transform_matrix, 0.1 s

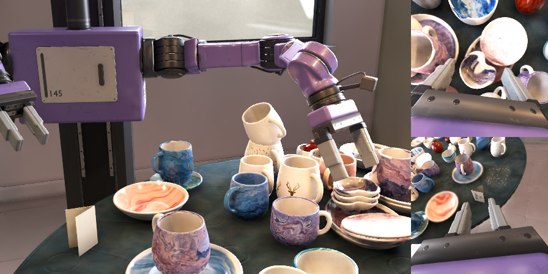R 560 -8 170, 63 57 -53, 67 -74 -1, 36. L 573 581 100, 44 32 -84, 59 -81 0, 94. Camera 1350 237 414, -95 8 -30, 8 100 0
right matrix: 0.397 0.670 0.627 0.560 0.353 -0.743 0.569 -0.008 0.847 -0.005 -0.531 0.170; gripper: 0.036
left matrix: 0.679 0.589 0.438 0.573 0.496 -0.808 0.318 0.581 0.541 0.001 -0.841 0.100; gripper: 0.094

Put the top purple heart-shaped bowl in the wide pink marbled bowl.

left matrix: 0.680 0.589 0.437 0.576 0.496 -0.808 0.318 0.582 0.540 0.001 -0.841 0.089
